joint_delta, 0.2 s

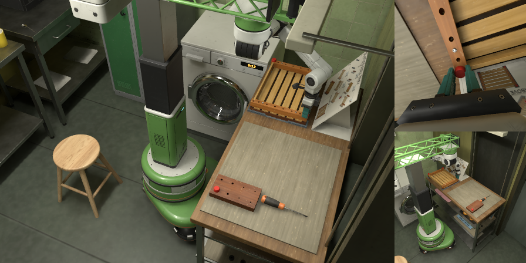R joints -93 77 120 110 -66 -68 -20, 603 198 942, 1 -1 -100, 11 99 0, 26. Torso joints 605. Base. Camera 673 -1287 2311, -28 62 -73, 91 40 -1

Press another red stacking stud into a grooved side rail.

R501499500499501500500474 B500500500
